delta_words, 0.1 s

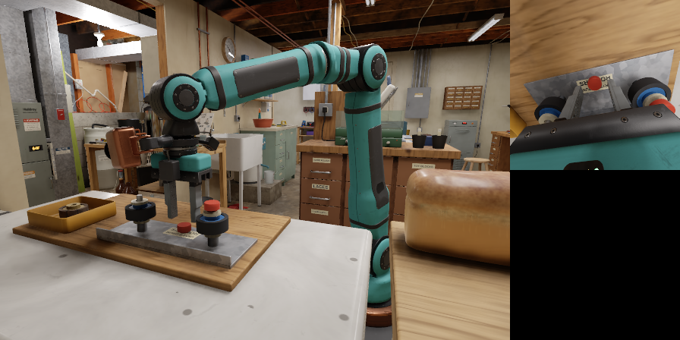R -144 197 551, 0 100 0, 92 0 -40, 46. Camera 206, 0 19 98, 100 1 0

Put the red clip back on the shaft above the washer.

R down 3
